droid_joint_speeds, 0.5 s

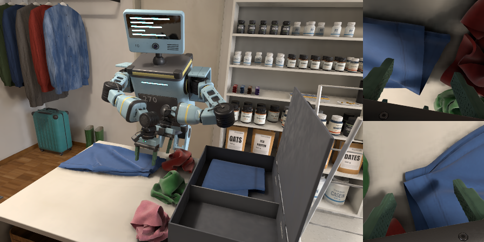R joints 110 -14 -106 60 -92 77 77, 506 119 881, 12 -6 -99, -3 -100 6, 80. L joints 96 41 -101 140 40 -88 102, 367 135 878, 43 -5 -90, 2 100 -4, 81. Torso joints 444. Base. Camera 1412 606 1467, -89 -30 -35, -33 94 4

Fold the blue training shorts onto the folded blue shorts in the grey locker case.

[-0.17, -0.04, -0.11, -0.07, -0.09, -0.12, 0.05, 0.27, -0.17, -0.03, -0.15, -0.15, -0.27, 0.13, 0.02, 0.27, 0.001, 0.000, 0.000, 0.000]
